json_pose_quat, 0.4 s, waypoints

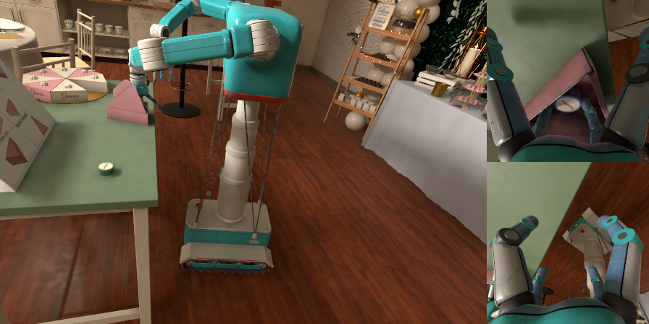R 432 -249 875, 2 14 -99, -99 10 0, 105, tips 0 -60 123, 59 0 123, 0 59 123, -60 0 123. L 465 50 820, 2 10 -99, -84 -54 -8, 122, tips 0 98 106, 99 0 106, 0 -38 124, -37 0 124. Base. Camera 178 1215 1346, -14 -84 -52, -99 7 15
{"right": {"position": [0.432, -0.249, 0.875], "rotation": [0.054, -0.669, 0.740, 0.047], "gripper": 0.105, "thumb": [0.000, -0.060, 0.123], "index": [0.059, 0.000, 0.123], "middle": [0.000, 0.059, 0.123], "ring": [-0.060, 0.000, 0.123]}, "left": {"position": [0.465, 0.050, 0.820], "rotation": [0.051, -0.878, 0.476, 0.015], "gripper": 0.122, "thumb": [0.000, 0.098, 0.106], "index": [0.099, 0.000, 0.106], "middle": [0.000, -0.038, 0.124], "ring": [-0.037, 0.000, 0.124]}, "base": [0.000, 0.000, 0.000]}

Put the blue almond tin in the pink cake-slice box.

{"right": {"rotation": [0.053, -0.669, 0.740, 0.048], "gripper": 0.106, "thumb": [0.000, -0.059, 0.123], "index": [0.060, 0.000, 0.123], "middle": [0.000, 0.060, 0.123]}, "left": {"position": [0.465, 0.051, 0.818], "gripper": 0.126, "index": [0.098, 0.000, 0.106], "middle": [0.000, -0.054, 0.124], "ring": [-0.054, 0.000, 0.124]}}
